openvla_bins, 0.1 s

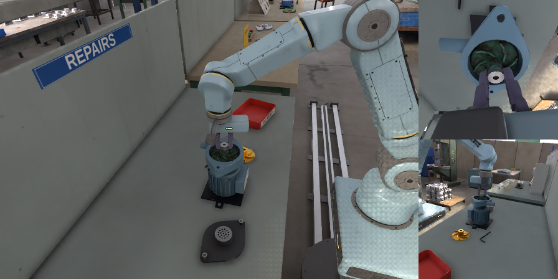R 32 13 742, 6 79 60, 100 -3 -6, 23. Camera 648, -6 -79 -61

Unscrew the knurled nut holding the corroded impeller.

129 129 127 126 94 102 34
